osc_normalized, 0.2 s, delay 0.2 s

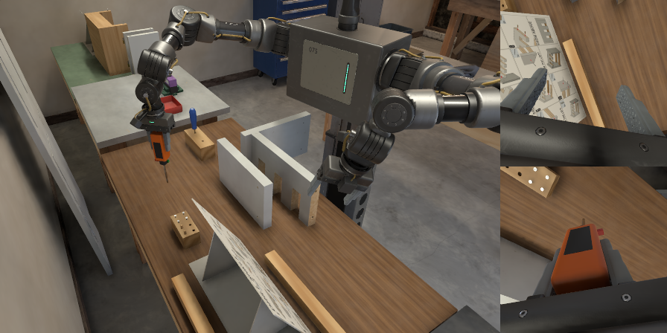R 624 -291 283, -1 0 -100, 56 -83 0, 42. L 472 293 342, 1 -37 -93, -68 68 -27, 88. Base. Camera 1083 670 937, -54 -60 -59, -74 67 -1

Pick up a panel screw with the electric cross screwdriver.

[0.023, 0.161, -0.040, 0.000, 0.000, 0.000, 0.42, 0.000, 0.000, 0.000, 0.000, 0.000, 0.000, -0.60, 0.000, 0.000, 0.000]
